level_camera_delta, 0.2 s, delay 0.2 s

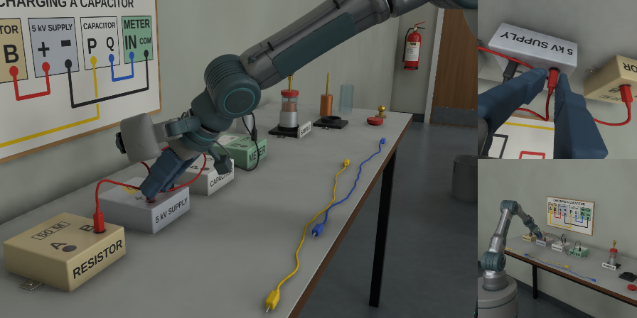R -155 309 788, -59 78 23, -43 -6 -90, 18. Base. Camera 1237, 0 31 95, 100 -1 0

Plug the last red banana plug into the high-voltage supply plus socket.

R500498501 B500500500
